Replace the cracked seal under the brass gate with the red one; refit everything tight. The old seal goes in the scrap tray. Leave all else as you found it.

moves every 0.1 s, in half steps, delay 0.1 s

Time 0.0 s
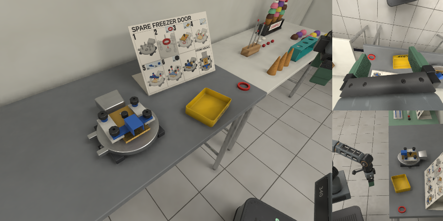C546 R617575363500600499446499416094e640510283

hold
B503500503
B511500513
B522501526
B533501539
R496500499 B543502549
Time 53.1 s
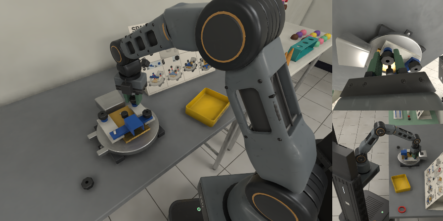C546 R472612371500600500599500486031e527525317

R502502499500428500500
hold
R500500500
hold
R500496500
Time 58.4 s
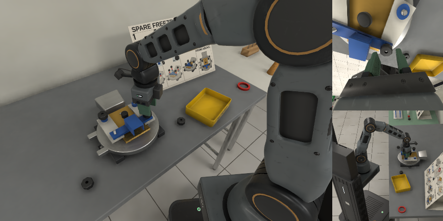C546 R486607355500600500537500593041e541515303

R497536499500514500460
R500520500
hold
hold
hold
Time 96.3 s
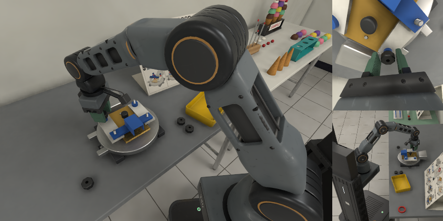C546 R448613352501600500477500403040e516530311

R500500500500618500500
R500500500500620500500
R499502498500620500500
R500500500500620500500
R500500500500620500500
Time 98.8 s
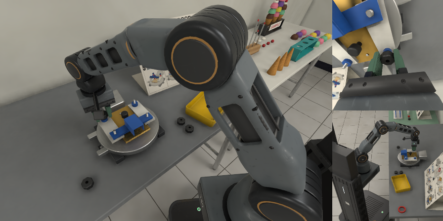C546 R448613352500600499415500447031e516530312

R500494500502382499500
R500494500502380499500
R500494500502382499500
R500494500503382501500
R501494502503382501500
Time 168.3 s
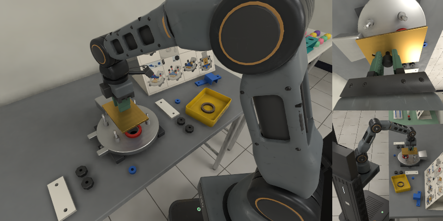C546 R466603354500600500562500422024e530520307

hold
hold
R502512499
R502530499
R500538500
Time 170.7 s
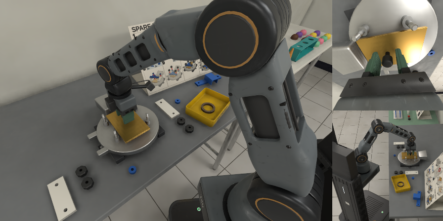C546 R467616354500600500562500422037e526523310

R502474499
R499454496500502500500
R488448481500518500500
R475458460500536500500
R461476435500550500500
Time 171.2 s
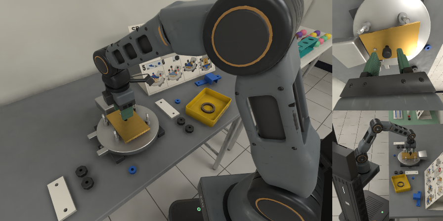C546 R466608353500600500558500418049e528521308

R450494419498558501500
R446508412498560501500
R446516412498560501500
R443522411498562501500
R444526413498562501500
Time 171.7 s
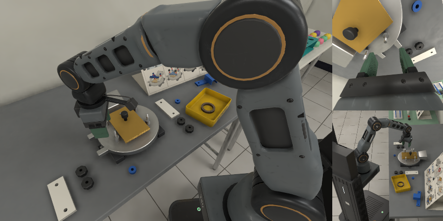C546 R453607332500600500509500400056e524521301

R446528414498560501500
R449530415498560501500
R449534415500562500500
R447538418500562500500
R451540423499558503500
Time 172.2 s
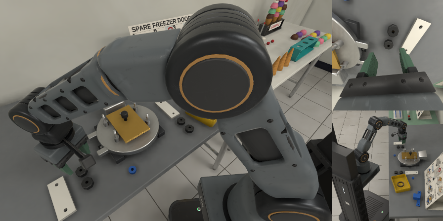C546 R439615308501600500453501412056e513527294

R456542432499552503500
R471538454498538501500
R485532479498520501500
R496518495498508501500
hold
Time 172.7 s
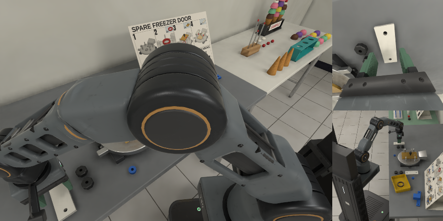C546 R429625293501600500422500437056e504534288

hold
hold
hold
R500518500
R500536500
R500544500
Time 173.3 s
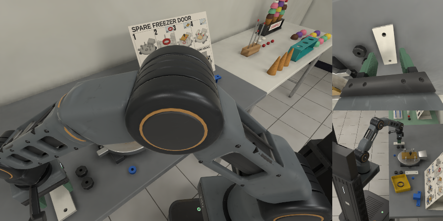C546 R429627293500600499422500438056e503535288

R500536500
R501522502
hold
hold
R500500500500500500460
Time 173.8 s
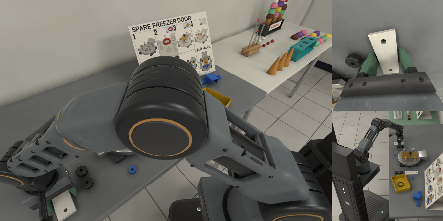C546 R429635293500600499422500438056e500538289

R500500500500500500460
R500500500500500500460
hold
R500500500500500500460
R500500500500500500460
R500500500500500500490
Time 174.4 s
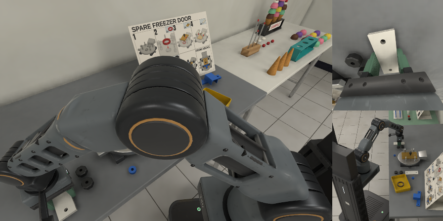C546 R429635293500600499422500438043e500538289

R500500500500500500490
R500500500500500500490
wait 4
R505476509
R513452521
R524436545
R535436567
R542440581
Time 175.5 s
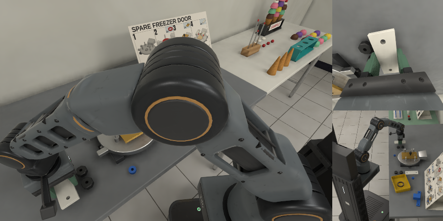C546 R432626298500600499422500438043e505533291

R546444586
R546450588
R547454590502500499500
R547458592
R547464592
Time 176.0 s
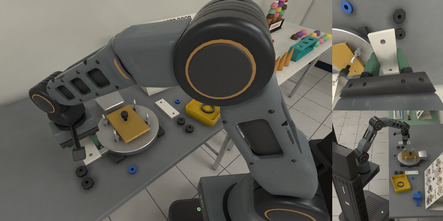C546 R445611324500600499422500438043e517525298

R545476591
R540488582
R527508552
R514522525
R504518507
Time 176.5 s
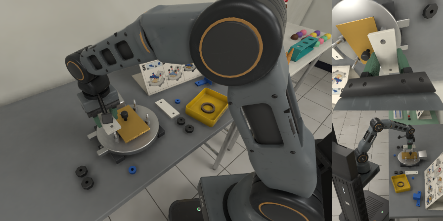C546 R455608343500600499422500438043e523523305

hold
hold
R497508499
R497514499500502500500
R500510500
R500504500
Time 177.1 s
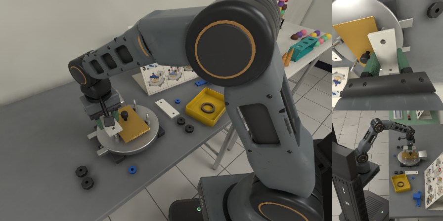C546 R455611343500600500422500438043e522524306

hold
hold
R500508500
R500518500
R500520500
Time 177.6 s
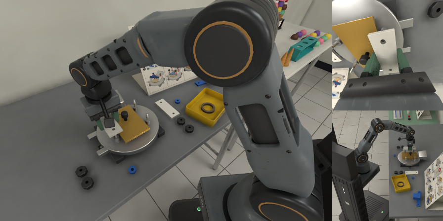C546 R455612343500600500421500438043e521524306

R500514500
hold
hold
R501504502
hold
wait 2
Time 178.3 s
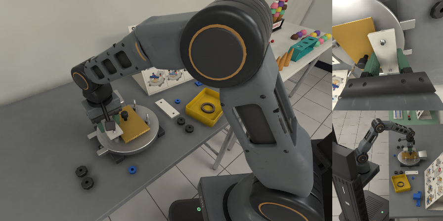C546 R455615343501600499421500438043e520525307

R499504503
R498504501
hold
R499504498
hold
R501504497
R502504499
hold
R503506501
hold
R501504502
R498504501
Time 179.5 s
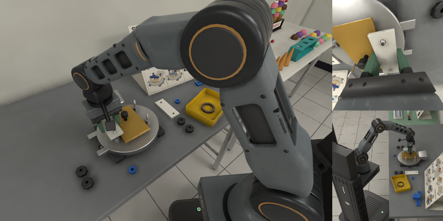C546 R455615344500600499421500438043e520525307

hold
hold
hold
R500510500
R500522500
R500524500
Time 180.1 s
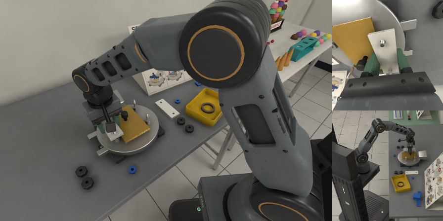C546 R455617344500600500421500438043e520525307

R500516500
hold
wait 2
R500502500500500500514
R500500500500500500512
hold
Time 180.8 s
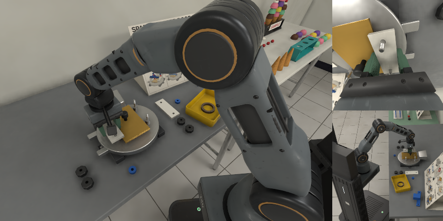C546 R455620343500600499421500438043e519526308

hold
hold
R500494500
R500472500
R503446503
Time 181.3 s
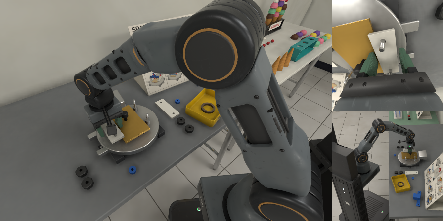C546 R455619343501600499421500438055e519526308

R519432515
R541436531
R563458549
R578484562
R584504568
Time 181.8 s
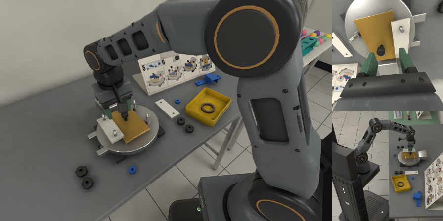C546 R465605352500600499421499438055e528521307

R586516568502500499500
R586526568
R581532567
R579540566
R578546562
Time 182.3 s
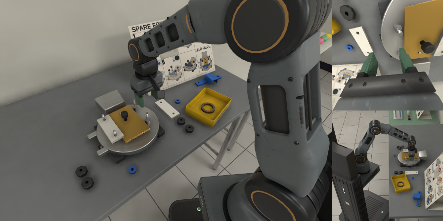C546 R486609368500600499421499438055e536519312

R575552559
R565556553
R540552534
R517540514
R505522503
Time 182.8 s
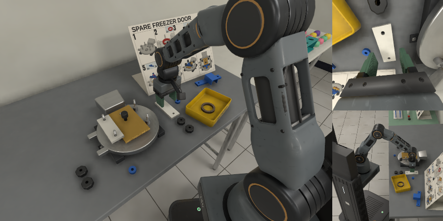C546 R503623382500600499421499438055e538524323

hold
hold
hold
hold
R500518500
R500536500
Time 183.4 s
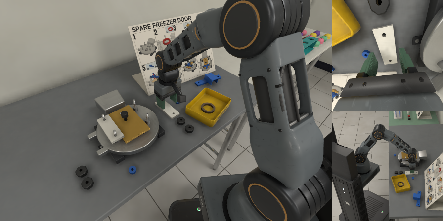C546 R504626383500600500421500438055e538525324

R500544500
R498536501
R500522500
hold
hold
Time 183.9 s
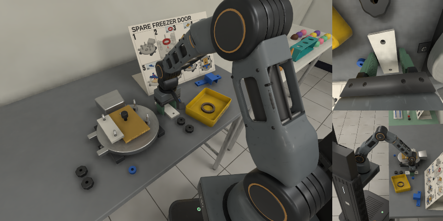C546 R504635383500600500421500438055e536528328

R500498500500500500460
R500500500500500500460
R500500500500500500460
hold
R500500500500500500460
R500500500500500500490
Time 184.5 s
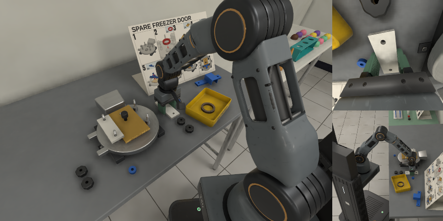C546 R504635383500600500421500438044e536528328

R500500500500500500490
R500500500500500500490
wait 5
R497478499
R494454495
R480436481
R463430468
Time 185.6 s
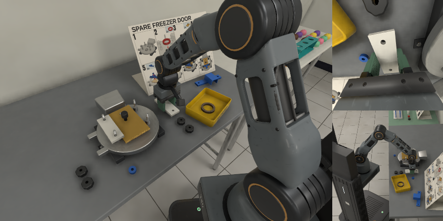C546 R503628382500600500421500438043e537526325

R450430459
R444436454
R441444451
R438450448
R441464451
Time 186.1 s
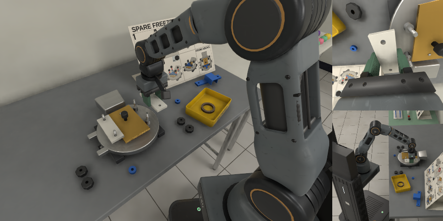C546 R488611370500600500421500438043e537520314

R450478459
R467498475
R486514488
R497514497
hold
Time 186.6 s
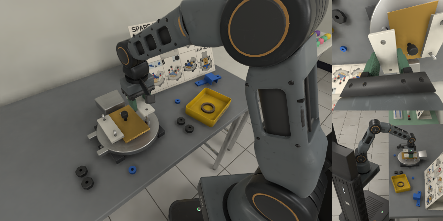C546 R479609362500600500421500438043e534519310

R500500500
R500500500500498500500
hold
hold
R501508502
R501514502
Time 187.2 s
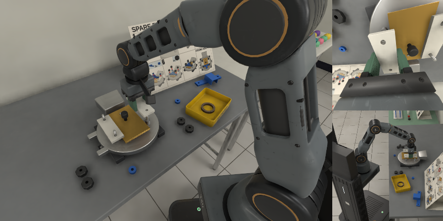C546 R479609362500600500422500438043e534519310

hold
R500502500
R500500500
hold
R500502500
R500508500
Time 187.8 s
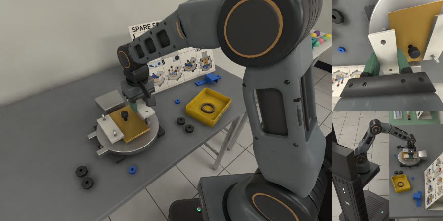C546 R479611363500600500422500438043e533520311

R500516500
R500518500
R500514500
R500508500
hold
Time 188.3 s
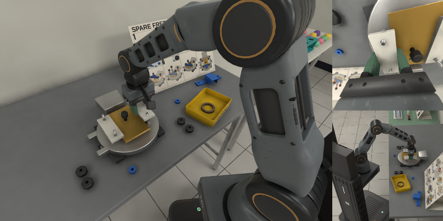C546 R479615363500600500422500438043e532521312

hold
hold
R500512500
R500522500
R500522500
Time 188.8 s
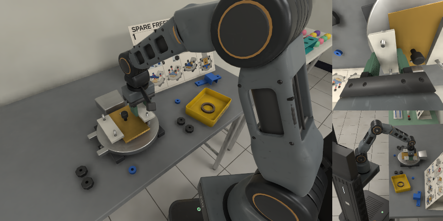C546 R479616363500600500422500438043e531521313

R499516498
hold
R500502500
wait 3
R500502500500500500515
R500500500500500500512
hold
hold
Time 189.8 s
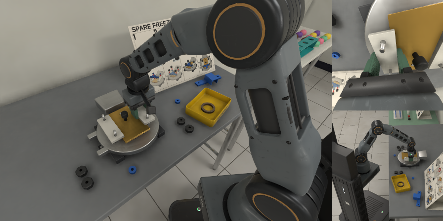C546 R479620363500600500422500438043e530522314

hold
R500496500
R503478503
R512462511
R537466532
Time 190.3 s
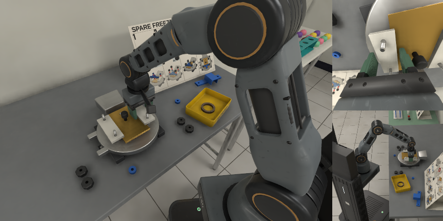C546 R479618363500600500422500438055e531522313

R563482554500500500479
R577498566
R583510571
R583520573
R583526573
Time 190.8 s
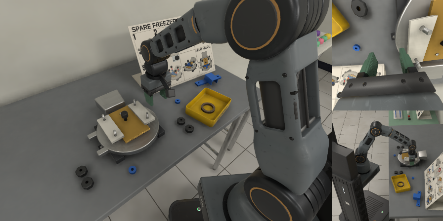C546 R495614377500600499422499437053e538521317

R579534568
R571538562
R549538543
R525536521
R506522506
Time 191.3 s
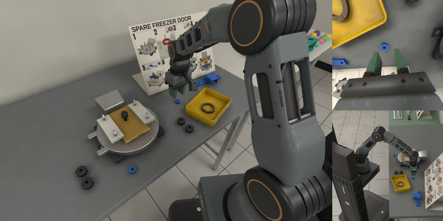C546 R515623393499600499422499438034e542526328

hold
R500500500
hold
hold
R500518500502502499500
R499536498
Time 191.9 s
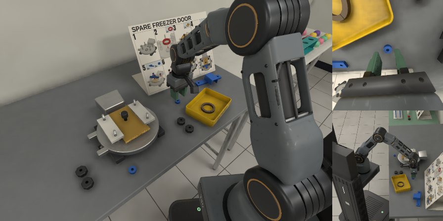C546 R516626394500600500422500437034e542527330

R499542498
R500536500
R500520500
R500508500
hold
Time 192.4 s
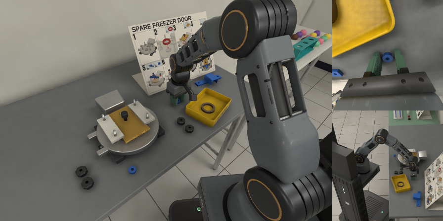C546 R516634394500600500421500438034e541530333

R500500500500500500466
hold
hold
hold
hold
hold
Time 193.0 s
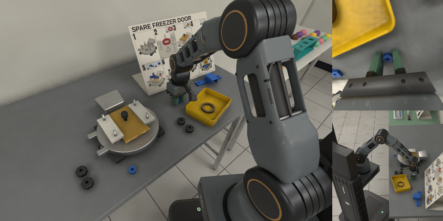C546 R516634394500600500421500438024e541530333

hold
hold
R494478495
R482456491
R462442478
R442440468
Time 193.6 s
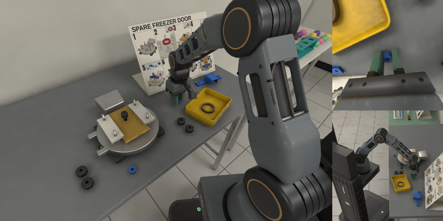C546 R515631394500600500421500438023e541528331

R430444463
R425448460
R422454459
R420458458
R419462456
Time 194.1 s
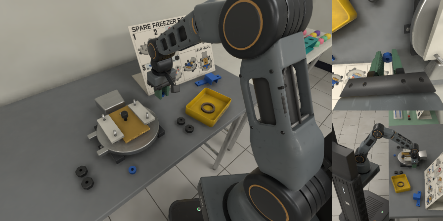C546 R496615383500600501421501438023e536523321

R420464458
R425474460
R432486464
R456502478
R480514489
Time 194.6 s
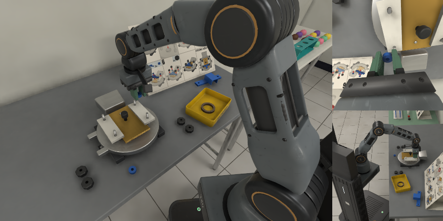C546 R475607372501600501421501438023e530524316

R495514497
hold
hold
hold
R500508500
R500514500
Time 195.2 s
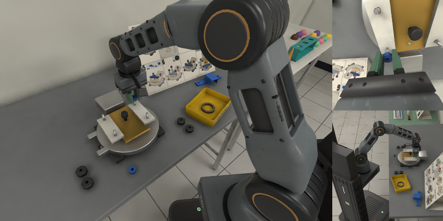C546 R472609371500600501421501438023e528525316

R500512500
hold
hold
hold
R501510502
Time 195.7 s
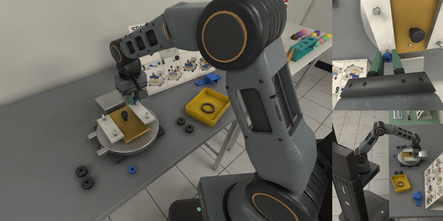C546 R472611371500600501421501438023e528525317

R503518501
R500520500
R500514500
hold
hold
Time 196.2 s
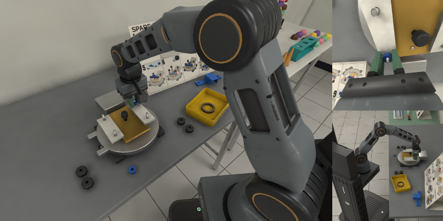C546 R473615371500600501421501438023e527526318

R500500500
hold
R500502500
R500508500
R500514500
R500512500
hold
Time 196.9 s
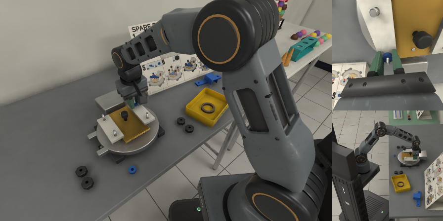C546 R473617371500600501421501438023e526527318

hold
R500502500500498500514
R500500500500498500511
R500500500500500500500
hold
hold
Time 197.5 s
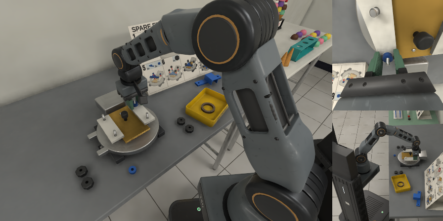C546 R473617371500600501422501438034e526527318

R500496500500500500518
R500476500
R508454504
R530452522500502500500
R557462541500504500500
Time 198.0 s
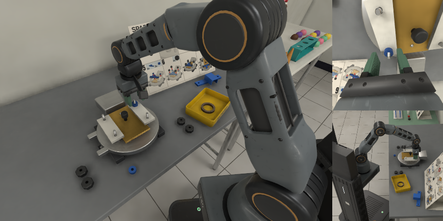C546 R474611372500600501422501438048e528525317

R576476556500506500500
R587488563500506500500
R590498566500506500500
R592502568
R590506566499504498500
